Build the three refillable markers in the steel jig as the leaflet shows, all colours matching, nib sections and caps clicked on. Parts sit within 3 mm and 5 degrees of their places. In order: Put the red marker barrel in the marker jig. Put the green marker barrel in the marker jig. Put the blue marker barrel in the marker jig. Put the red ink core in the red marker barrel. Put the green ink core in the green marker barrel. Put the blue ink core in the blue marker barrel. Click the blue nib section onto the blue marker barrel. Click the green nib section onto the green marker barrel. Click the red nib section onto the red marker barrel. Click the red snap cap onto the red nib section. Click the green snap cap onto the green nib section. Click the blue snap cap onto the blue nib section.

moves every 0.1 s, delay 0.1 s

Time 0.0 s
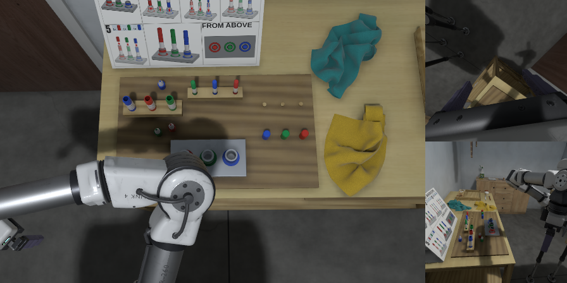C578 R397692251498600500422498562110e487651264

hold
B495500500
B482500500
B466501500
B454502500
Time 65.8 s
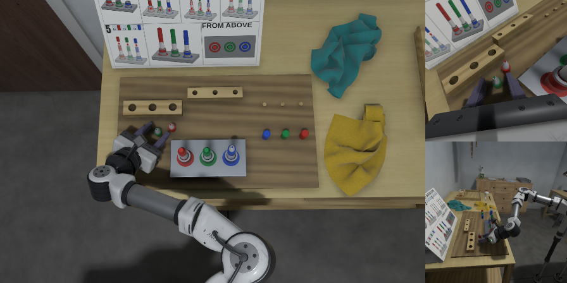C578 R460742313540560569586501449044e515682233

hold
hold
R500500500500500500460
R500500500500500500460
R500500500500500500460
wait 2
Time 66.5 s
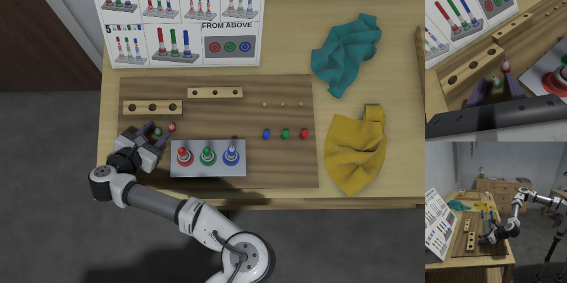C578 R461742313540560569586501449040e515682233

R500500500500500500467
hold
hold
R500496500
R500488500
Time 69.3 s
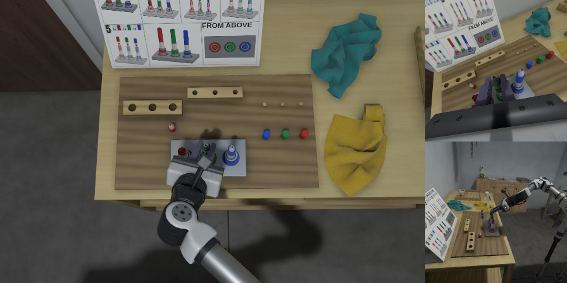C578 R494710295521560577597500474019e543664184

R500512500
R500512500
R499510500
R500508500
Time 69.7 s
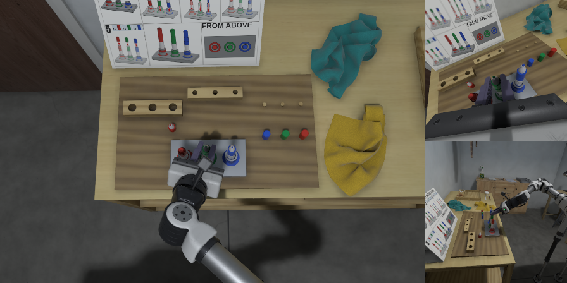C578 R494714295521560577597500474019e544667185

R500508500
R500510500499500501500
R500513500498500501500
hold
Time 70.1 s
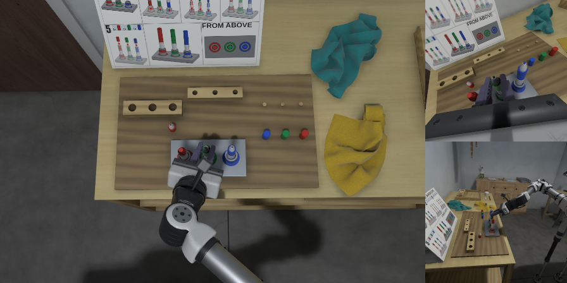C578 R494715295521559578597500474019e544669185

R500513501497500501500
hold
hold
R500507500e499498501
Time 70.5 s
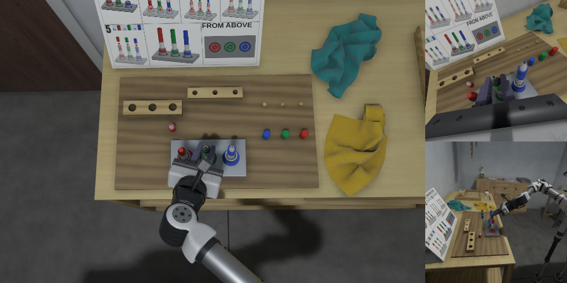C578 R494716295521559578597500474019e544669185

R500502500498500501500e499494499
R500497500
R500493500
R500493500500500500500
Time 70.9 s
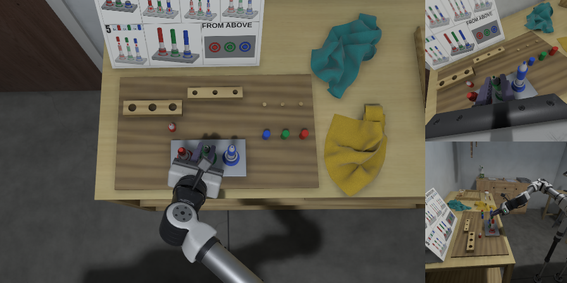C578 R494715295521560577597500474019e544667185

hold
hold
hold
R500504499
R500507499
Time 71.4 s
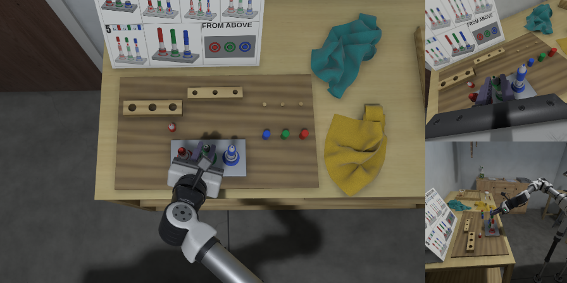C578 R494714295521560577597500474019e544666185

R500506500
hold
hold
R499500500500500500516
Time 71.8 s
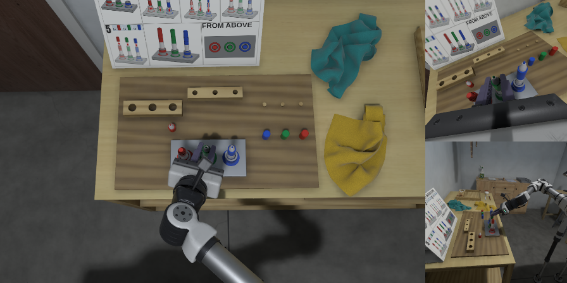C578 R494715295521560577597500474019e544668185

hold
hold
hold
hold
hold
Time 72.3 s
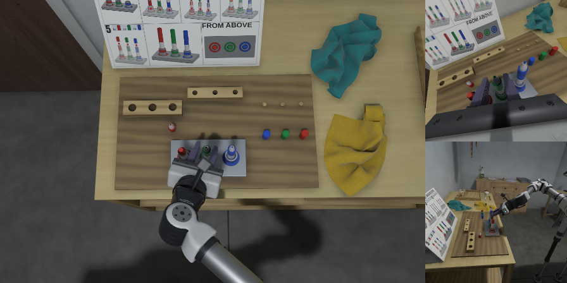C578 R494715295521560577597500474035e544668185

R501499500
R501491501
R500482503
R492473508499503500500e491480512
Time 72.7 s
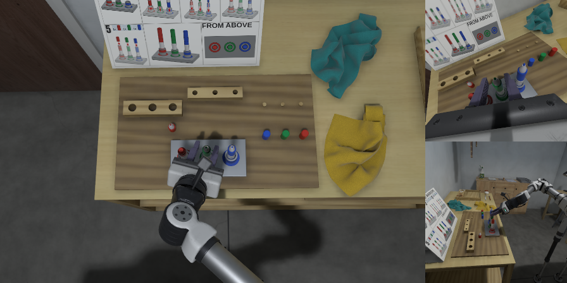C578 R494713295521560577597500474035e544667185

R482473515498506501500e483476529
R470490520498509501500
R463513522498511501500
R461529522497513501500
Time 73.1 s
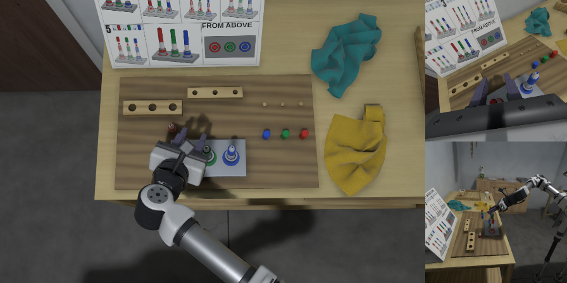C578 R485706301527562573594500465035e538660196

R464536519497513501500
R469539515498512501500
R474540512498510500500
R482534508498507500500
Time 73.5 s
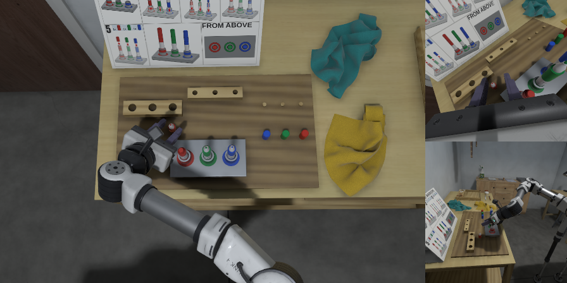C578 R471721309538566565586501449035e524666221

R490524504499504501500
R497512501
R500505500500500500500
hold
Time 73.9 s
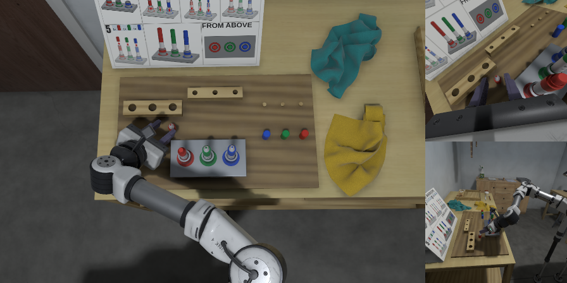C578 R467730311542567562583500444035e518672229

hold
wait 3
R500505502
R501511504
R503517506e498506503
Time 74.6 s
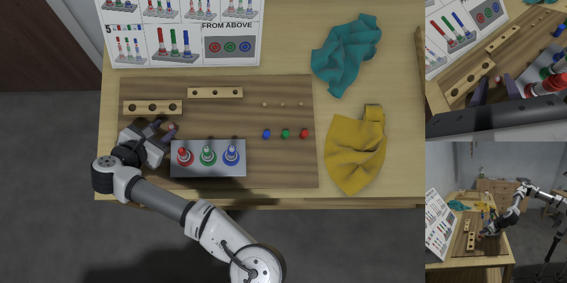C578 R467732312542567562583500444035e518672229

R505519508
R506518508
R505517507
R504513505
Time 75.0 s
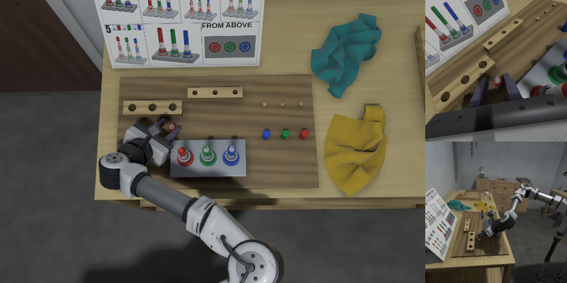C578 R469739315542567562583500444035e517676230

R502509503
R501505501
hold
hold
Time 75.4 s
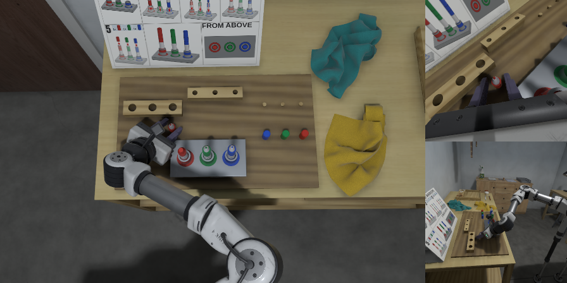C578 R470743316542567562583500444035e517678231

hold
R500500500500500500465
hold
hold
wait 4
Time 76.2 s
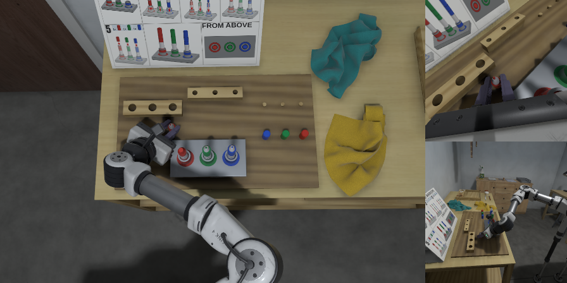C578 R470743316542567562583500444019e517678231

hold
R500495500
R500487501
R500478501500499500500
R500471500500497500500
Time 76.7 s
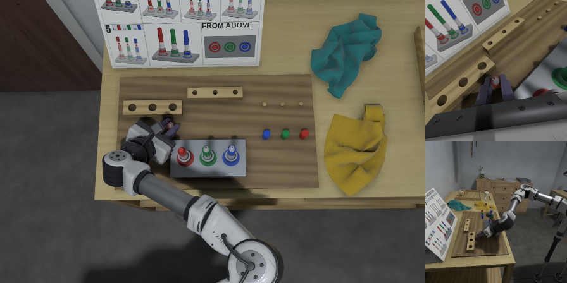C578 R470739316541567562583500444019e517677230

R501463497500493500500
R502455493500488500500
R507452485500485500500
R510455476500483501500e529472454
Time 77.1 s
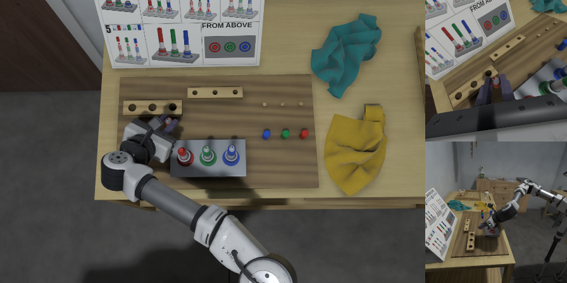C578 R470722314533566567590500455019e522669224

R514464468500483501500
R517474463500484500500
R515487466500487500500
R511499475500490500500
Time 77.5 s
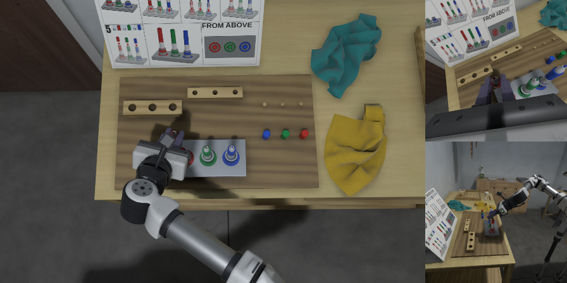C578 R477708300517566573597500478019e534660203

R506505485499494500500
R503504494
hold
hold
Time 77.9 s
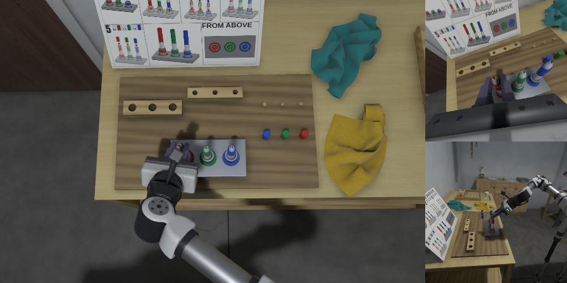C578 R479709295511567574599500485019e540661192

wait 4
R500503499
R500506499
R500509499
R500511500
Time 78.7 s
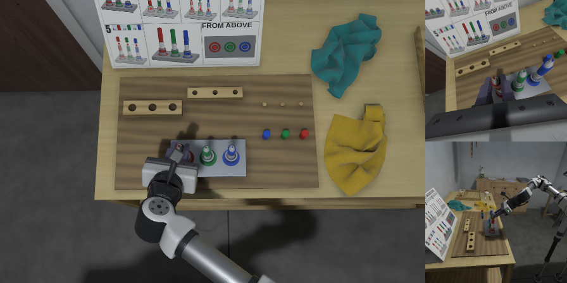C578 R479711294512567574599500485019e540661192

R500512500
R499510500
R500509500
R500508500
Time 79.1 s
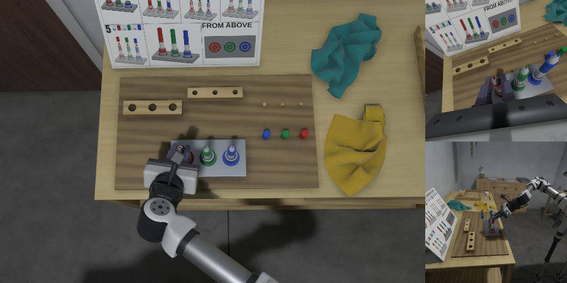C578 R479715294512567574599500485019e540664193

R500510500499500501500
R500513500498500501500
R500513501
hold
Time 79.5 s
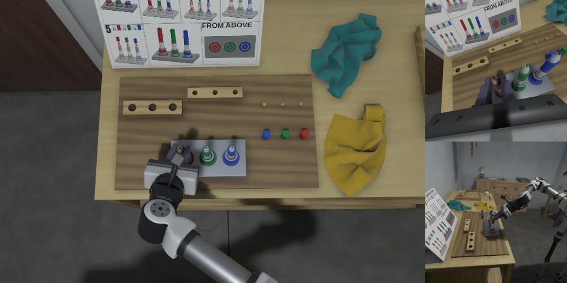C578 R479716294512566575599500485019e541665193

hold
R501508500
R501503500e499495499
R500497500498500500500
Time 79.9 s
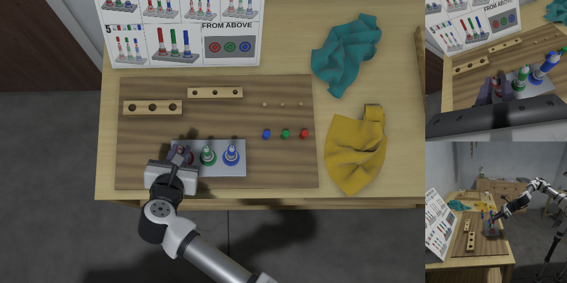C578 R479716294511566575599500485019e541666193

R500493500499500500500
R500493500
hold
hold
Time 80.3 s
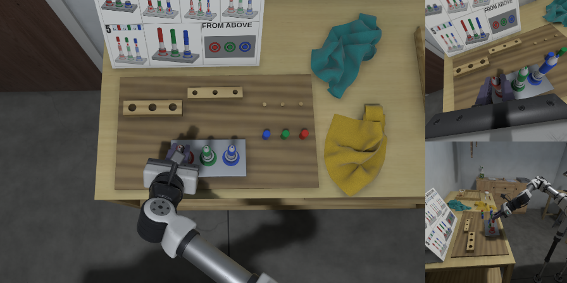C578 R479714294511567574599500485019e540663193

hold
R500504500
R500507500
R499506500
hold
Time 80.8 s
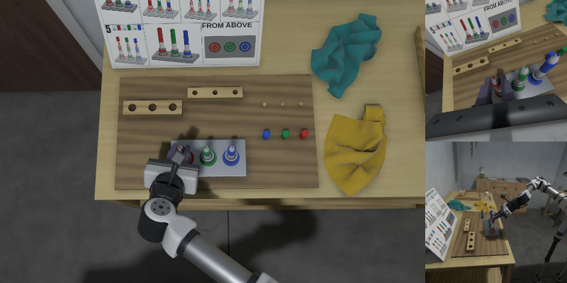C578 R479715295511567574599500485019e540664193

hold
hold
R500500499500500500516
hold
hold
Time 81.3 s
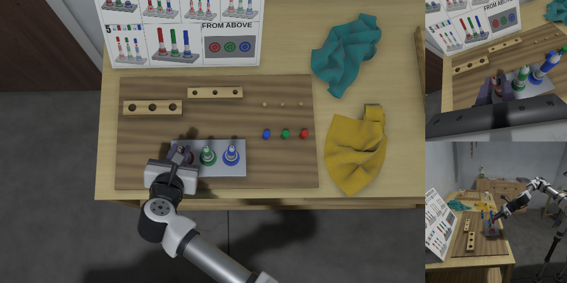C578 R479716294512566574599500485019e540664193

hold
hold
hold
R500496502
R501488503
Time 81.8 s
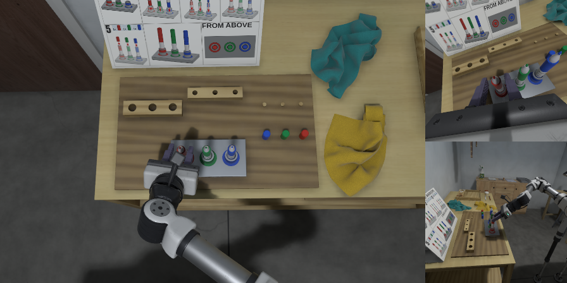C578 R479716294512566574599500485035e540664193

R506479505
R516471508
R529473510501501500500e502489482
R542484510502502500500e506498477
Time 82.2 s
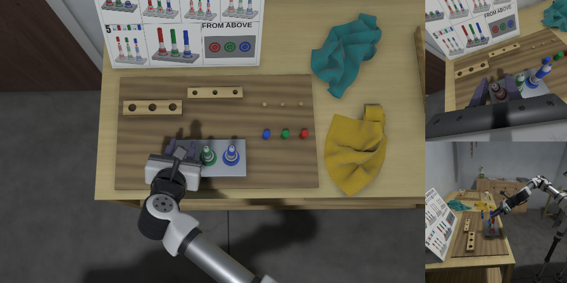C578 R482708296512566574599500485035e540661191

R550496509502502500500e510507474
R552505507502502500500e510513476
R551510506503502500500e509515478
R551513505503503499500
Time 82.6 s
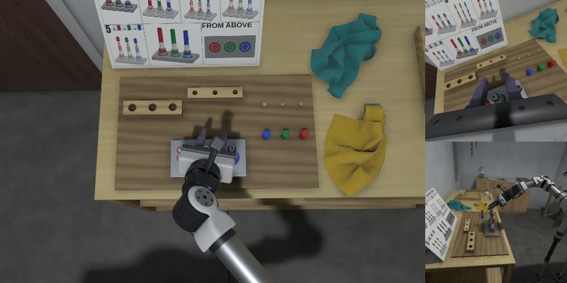C578 R501704300514565575598500482035e543662181

R551514505503503499500
R550517504503503499500
R549519504503503499500
R548522504502503500500e504516490
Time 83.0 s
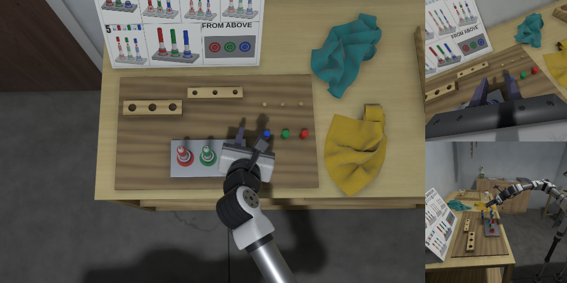C578 R523710302517561577598500478035e547670173

R548523504502502500500
R546525504503502499500
R543528503503502499500
R538530502502502499500
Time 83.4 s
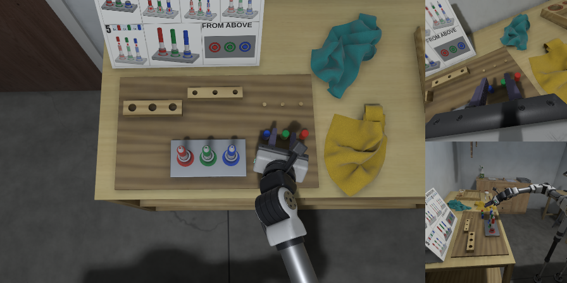C578 R543720304520558579597500475035e548678169

R529527501e501515500
R517523501501501500500
R508515501
hold
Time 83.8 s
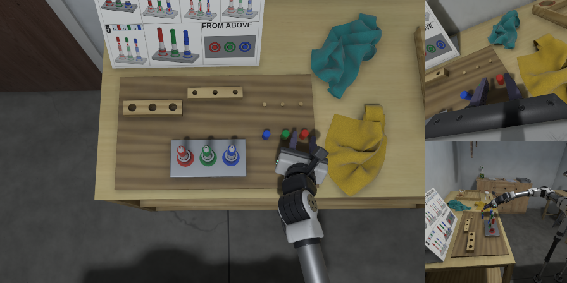C578 R556731304522557579596500473035e549685168

R500501500
hold
hold
hold
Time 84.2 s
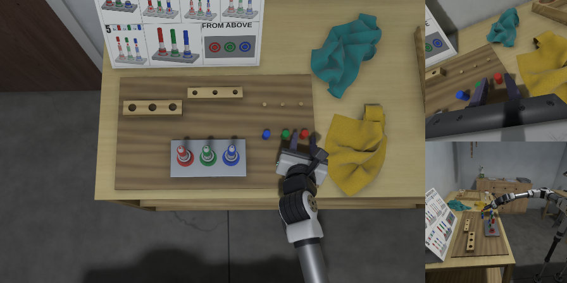C578 R556733304523556579596500473035e549687168

R500500500
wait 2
R502505504
R504511508
R505516511
R505516512
R503514510
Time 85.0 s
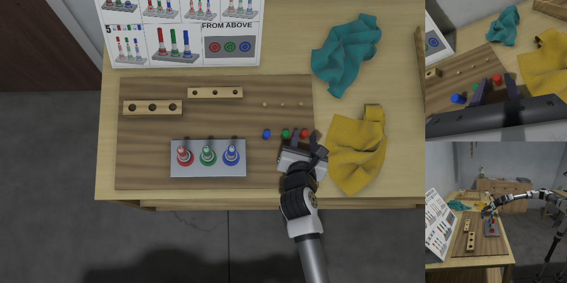C578 R558737307523556580596500473035e549690171

R502510507
R501505504
hold
hold
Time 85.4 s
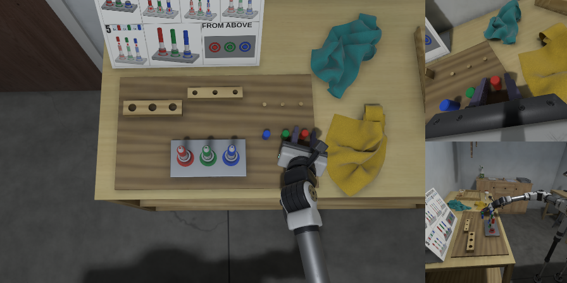C578 R559741311522556579596500473035e548693175

hold
R500500500500501499465
hold
R500500500500500500500
hold
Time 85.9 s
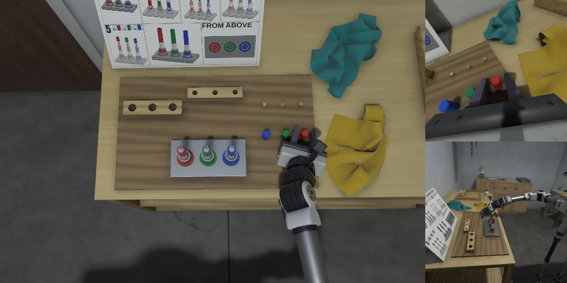C578 R559741311524556579596500472028e548694175

hold
hold
R500495500
R500486500e502487501
